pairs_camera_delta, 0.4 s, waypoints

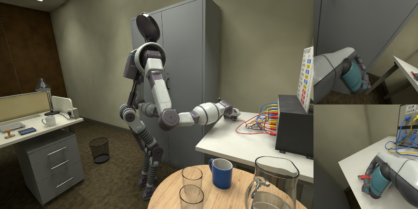R 612 114 1305, 5 54 84, 100 -8 -1, 0, tips 24 44 133, 27 72 135, 9 54 85. L 244 130 1449, 85 49 -17, -32 24 -92, 5, tips 24 -40 133, 26 -77 135, 8 -54 93. Base. Camera 1251, -7 -97 -24

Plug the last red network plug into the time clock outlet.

R: position x=-2 y=-29 z=-20 rotation rx=-0.8 ry=+4.0 rz=+0.3 thumb thumb_x=+3 thumb_y=+19 thumb_z=-10 index index_x=+4 index_y=-17 index_z=-11 middle middle_x=+0 middle_y=+0 middle_z=-5 | L: position x=+0 y=+0 z=+0 thumb thumb_x=+0 thumb_y=+0 thumb_z=+0 index index_x=-1 index_y=+0 index_z=+1 middle middle_x=+0 middle_y=+0 middle_z=+0 | base forward=+0 left=+0 turn_left=+0.0
